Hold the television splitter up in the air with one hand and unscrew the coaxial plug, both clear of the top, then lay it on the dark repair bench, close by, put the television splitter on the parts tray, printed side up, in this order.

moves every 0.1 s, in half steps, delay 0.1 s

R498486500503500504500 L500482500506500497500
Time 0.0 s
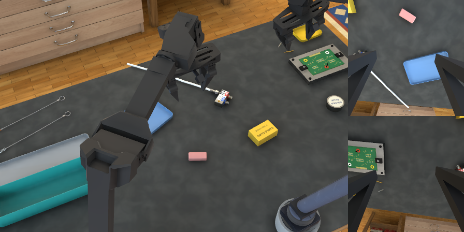C551 R569698469502600499412501452066 L494694424499600498412498453066

R496488499505498507500
R491492493508492511500
R476504485515484518500
R458518478524474527500
R437538473531468532500
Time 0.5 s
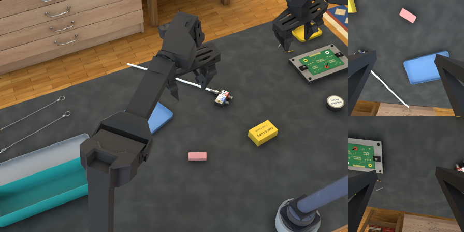C551 R568699469499600501413500450066 L494694425499600498412498453066

R419558473533462534500
R408570475535462535500
R400578478536462537500
R396588480536462537500
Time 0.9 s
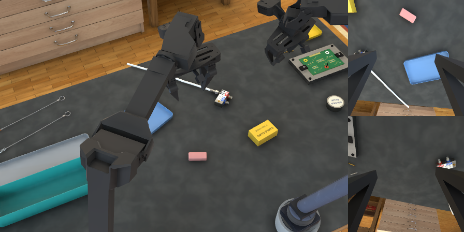C551 R555710465480596518425496434066 L494694425499600498412498453066

R395590483534464538500
R397590486531464536500
R400586490531466534500
R414574490526470529500
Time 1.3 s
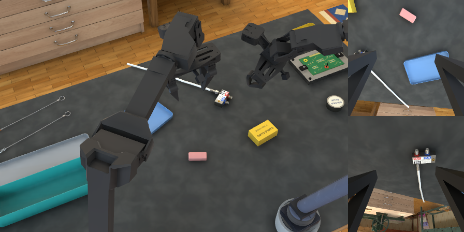C551 R541724463461588528438497422066 L494694425499600498412498453066

R432554490519476522500
R454532490512482514500
hold
hold
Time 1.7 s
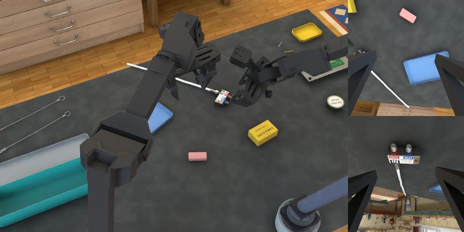C551 R529736462447579531449500414066 L494694425499600498412498453066

hold
R493492497
R489492506497502505500
R484494518493504507500
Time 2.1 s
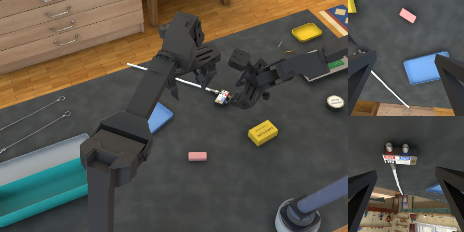C551 R529736462446578531450500413066 L494694425499600498412498453066

R478504529487510510500
R472514542483514510500
R465522541485512510500
R462524534491508509500
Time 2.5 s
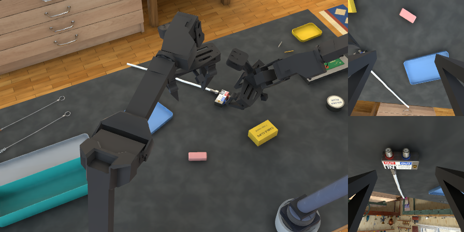C551 R527740466446579528446493416066 L494694425499600498412498453066

R461518524
R462510518
R468502515
R474494514
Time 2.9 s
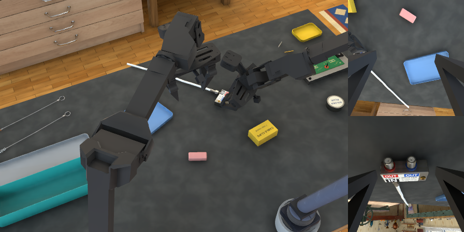C551 R523747468446580527445490417066 L494694425499600498412498453066

R480488513
hold
hold
R487478510501502506460
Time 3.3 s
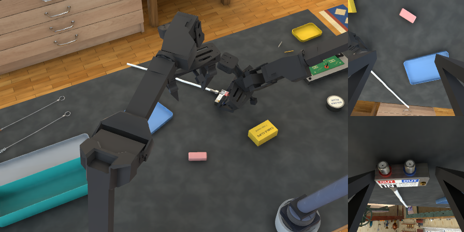C551 R522748469446579527445490417066 L494694425499600498412498453066

R487478510501502506460
R487478510501502506460
R487480510501502506490
R487480510501502506490
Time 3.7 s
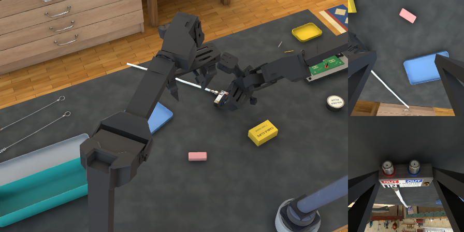C551 R522748469446579527445490417054 L494694425499600498412498453066

R487480510501502506490
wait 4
R487458508501500508500 L501480506503496493484
R484434504501500510500 L502478514500492488500
R484408502 L502472526499486478500
R482380499502500512500 L499468538498480470500
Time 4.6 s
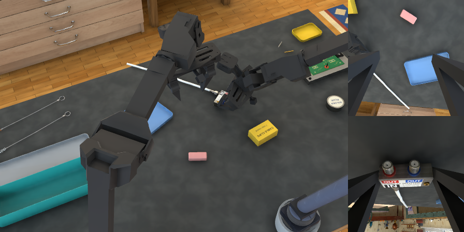C551 R523748469446580527445491417054 L495694425502600497412500452050

R478356499498498514500 L499462547496474460500
R473346498492496517500 L502458554495470452500
R471342492486492518500 L504458558495468448500
R468342490481490521500 L505460562494468446500
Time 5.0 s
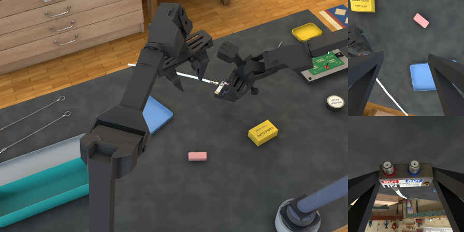C551 R521734468445580524447489416054 L495691432522597493421514440050

R467342484477488521500 L507464562494470446500
R464346477475488522500 L509468561496470444500
R460360471475488520500 L506474560494468444500
R457374466474486518500 L504480558492468445500
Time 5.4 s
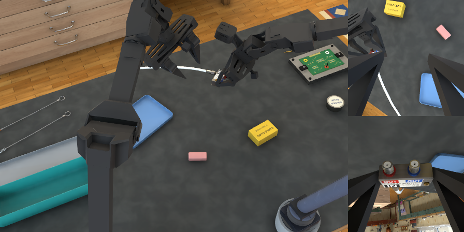C551 R517718465440579510454476415054 L496689441549587494439529426050

R454380460476486518500 L502482556490468447500
R453386454476486518500 L502484554493470449500
R453402454480486515500 L503488548494472454500
R457414456482488515500 L504490542494476460500
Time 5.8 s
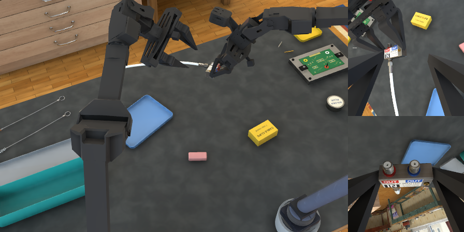C551 R511704458435576495462462416054 L497688450571570499462538416050

R466428462488490514500 L505490532495482468500
R475442469492492511500 L503490522497488478500
L502488512500492486500
R490462487
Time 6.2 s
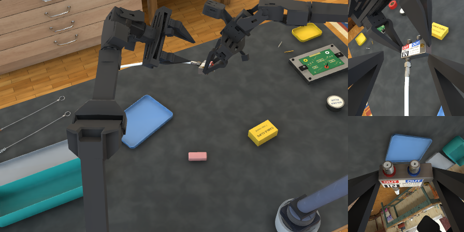C551 R507697454433573486467454417054 L497689455581559504476539411050

hold
R493468493
hold
R497464496497498510500 L497472496510498497500
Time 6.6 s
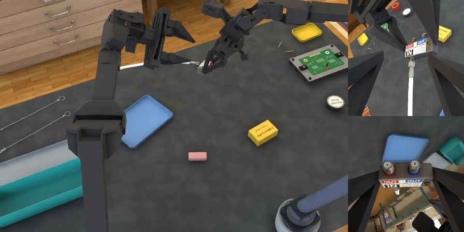C551 R507697453433573485468454417054 L498689455582557505478539411050

R502458500492500513500 L497462490518498497500
R503456504480502517500 L494458487532498495500
R506458511467504521500 L493452481544496494500
R505462518453506523500 L491464479553494492500
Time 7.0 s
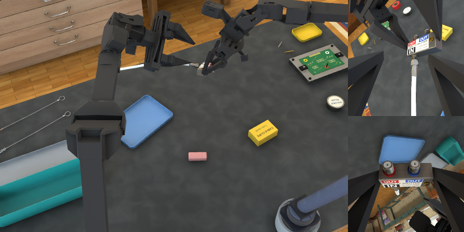C551 R506697452432570480470448420054 L497690454582557508478545414050

R505470520443508524500 L487480480557492490500
R503472518435508525500 L485488480559492490500
R502472514433508526500 L485492480561490487500
R502472512431508526500 L487494482561490485500
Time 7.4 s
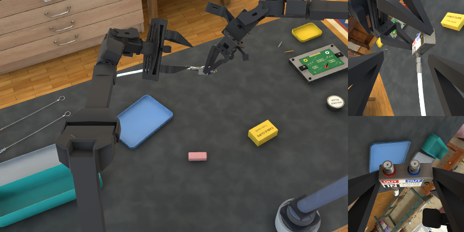C551 R507697454426558465474427437054 L496692452584550522480566427050

R502476512431508526500 L490494483560488483500
R502476514429508526500 L494494487560486483500
R502476516429508528500 L499492490560484481500
R503476518429508528500 L501498494558482480500
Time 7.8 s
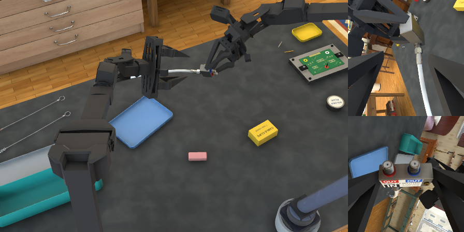C551 R507696455419529450484405472054 L495697449586532541489588454050

R503478518431508528500 L504508497555480478500
R504478514431506526500 L506510501555480478500
R504480512431506528500 L508514503555482476500
R504480512433506528500 L507514505555482476500
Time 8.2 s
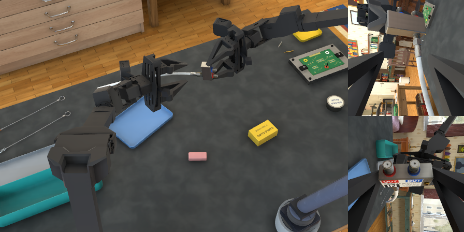C551 R508696456415503447494400504054 L495700449584512554499598480050

R504482514435506527500 L505508507555482476500
R503484510441506525500 L506498511551482477500
R503484504447504522500 L504488514546486479500
R502482500460502518500 L504482512536490483500
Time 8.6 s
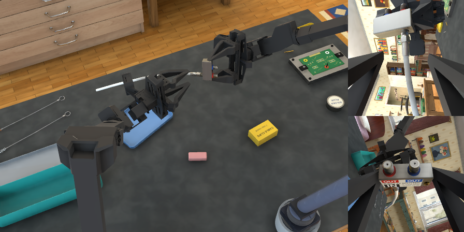C551 R508696459415472455508409542054 L496703451577483561511599513050

R502478498472500514500 L503478510528494486500
R502478500483500510500
L503474506513498494500
R501482496495500505500
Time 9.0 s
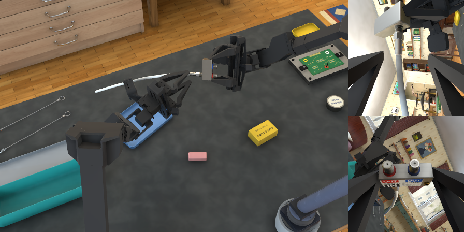C551 R508695459417461461513417554054 L496704452574472561516596525050

hold
hold
R501482494
hold
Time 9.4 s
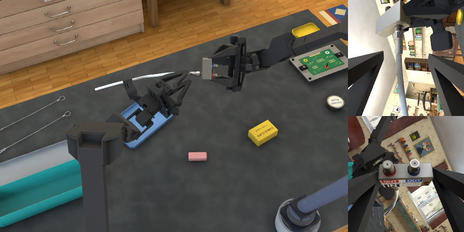C551 R508695459416461462513418555054 L496704452573471562516595525050

hold
R501476496491500507500 L511474492511496494480
R503468495479500511500 L516468484518492487500
R503458495466500515500 L526448468527486476500
R503454495456502518500 L533432461532482469500
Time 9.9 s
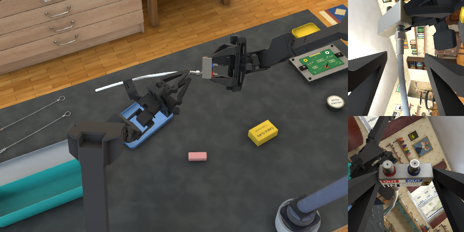C551 R509694460417457465515421560054 L497701451570466562518593530033

R503452495454502521500 L531424475536482469500
R504456497458502520500 L524424497535484475500
R504464497468502515500 L512438512528488482500
R504470499479502511500 L503448518523490489500
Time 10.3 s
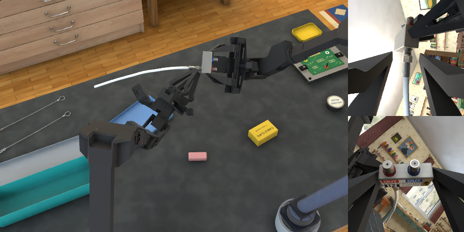C551 R509690459420445476521437575054 L501694447560449562527585545030

hold
R504478499495500507500 L503470506
hold
R503482495 L504476499508500497500
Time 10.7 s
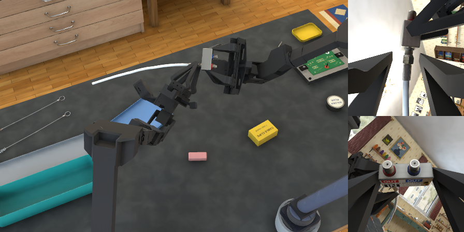C551 R509688460422440482524444580054 L501690450555442560528581551030

hold
L504478499508500497470
hold
hold
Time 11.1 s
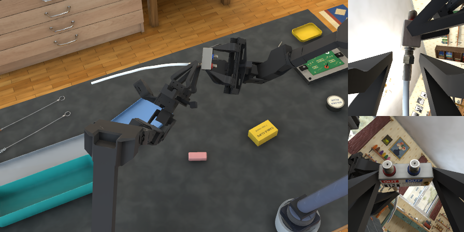C551 R509688460422440482524444580054 L501690450555442560529581552029

hold
L502476498
hold
R502482498
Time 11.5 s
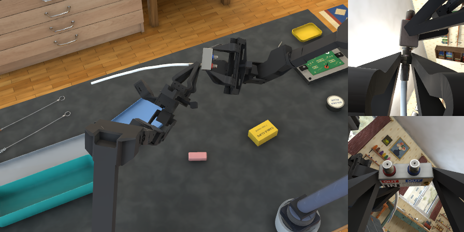C551 R509688460422440482524445580054 L501691450555442560529581552011

R504470497509500505500 L499476496502502500500
R504460499519500507500 L499480494494504503500
R504466497537500503500 L499494496479508507500
R503474495554498496500 L501508496465510513500
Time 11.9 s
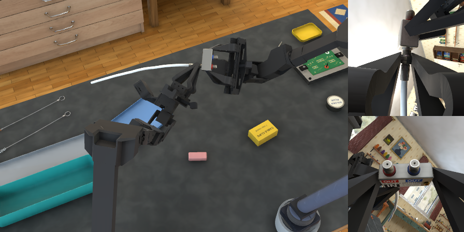C551 R509689460421442479523441578054 L501692450556445562528583549011

R503480495567498490500 L504518501454512519500
R503482495577498487500 L507520505447512522500
R501472496581498486500 L507506509445512526500
R499460494585496484500 L506488513445510528500
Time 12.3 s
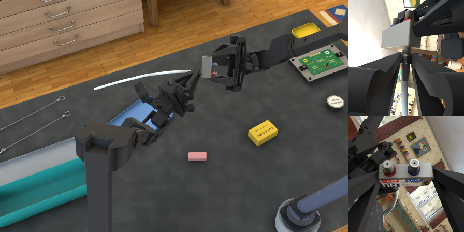C551 R508694458416464459512414550054 L503700451566474570521596517010

R499452494585496484500 L504476516445510528500
R499448494585496484500 L503468518448510530500
R499446492583496484500 L501466518448510530500
R498448486582496482500 L499466518448508530500
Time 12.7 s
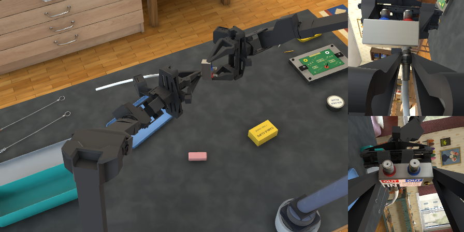C551 R507695457415498447497401510054 L504703453572510569507597478010

R498448484584498482500 L497476521446508530500
R496450484587498484500 L493486521444508530500
R496450484587496486500 L489484522444510532500
R496454484587496486500 L485486522444510532500
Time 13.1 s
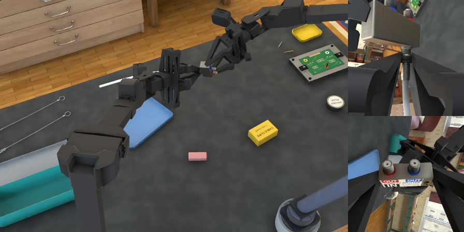C551 R507694455418533452482407468054 L504704455572543555494582444010

R496458484585494484500 L483482521442512533500
R495458482585494484500 L482476519442512531500
R494468487579494485500 L484472514447510528500
R494478489569494486500 L487472510455508525500
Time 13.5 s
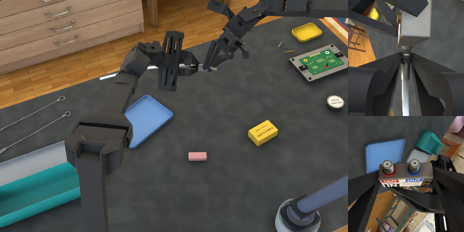C551 R506696454427561470470432433054 L502705458566569530479555419010

R495478491553494490500 L491470507466506519500
R495476495538496495500 L495472507478506513500
R495476497524498501500 L497474505
hold
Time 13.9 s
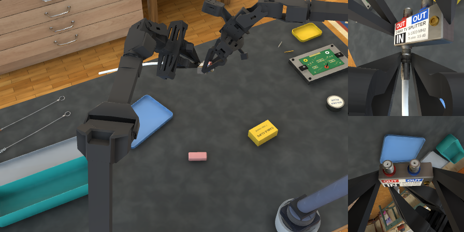C551 R506697453433572484468452419054 L501704458560579514473537411010

hold
hold
L502470500
R496470499
hold
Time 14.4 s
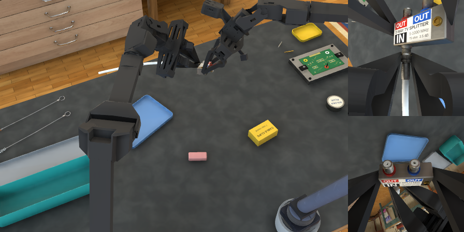C551 R506697453433573485468454418054 L501704458559579513472536411010

hold
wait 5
L502470500506500497520
hold
hold
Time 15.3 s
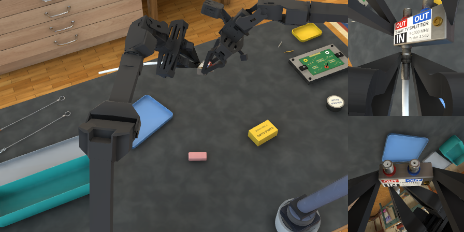C551 R506697453433573485468454417054 L501705458559579513472536411017

hold
hold
hold
R498468500499500508500 L500468500510500497500
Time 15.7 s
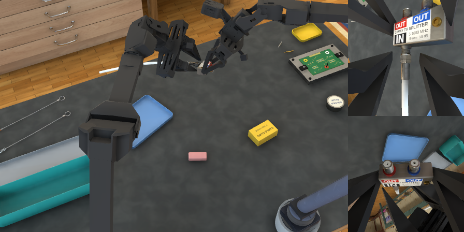C551 R506697453433573485468454417054 L501705458559579513472536411030

R502460500492500511500 L500464500515498494500
R507456503480500515500 L500460498527498490500
R507456509463502521500 L499454496544496484500
R508456515447506526500 L501454496558494480500
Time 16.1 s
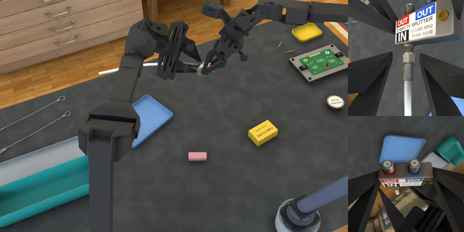C551 R506697452432571480470448420054 L501706458561577517472541413030

R505462520432508530500 L503458495569490476500
R503468518423510529500 L507462493573488473500
R502468516418510532500 L508462489577486471500
R502472514415510530500 L510460484574486469500
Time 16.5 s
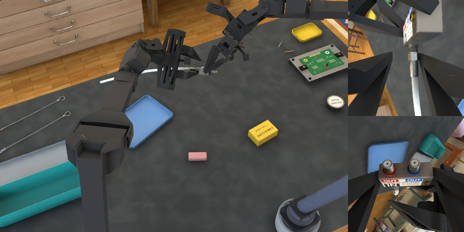C551 R507696454424551460476421444054 L502705457569560542480571432030

R500478516413508531500 L510458482572486469500
R501476518414508533500 L510460482570486468500
R503476520414510533500 L506470485568486468500
R505478520416510532500 L502476488568486466500
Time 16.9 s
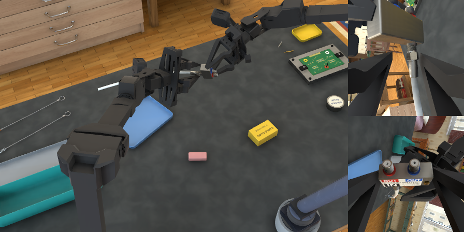C551 R507696455417518447488402485054 L504704455573530562492593465030

R505480518416508532500 L496474488568486466500
R504482516420508532500 L492480489566488466500
R506482513425506529500 L492476489561488471500
R505482509437506525500 L494474489553490476500
